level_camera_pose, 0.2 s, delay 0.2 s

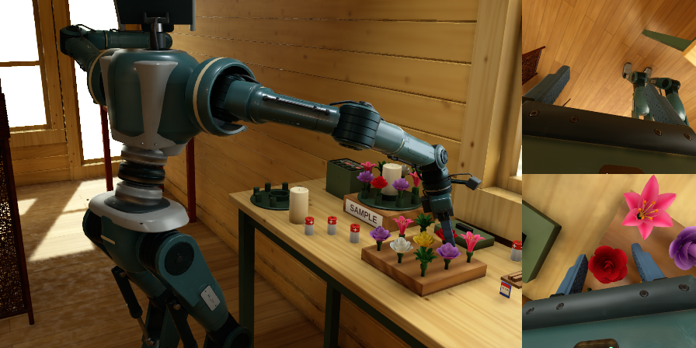R 477 524 1174, 30 95 -9, -29 0 -96, 65. L -350 299 1867, 0 100 0, 75 0 -67, 110. Base. Camera 595, 0 30 95, 100 -1 0
R619631544530595491471500404065 L413575717500600500575500433110 B500500500

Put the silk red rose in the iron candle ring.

R619631544530595490471500404062
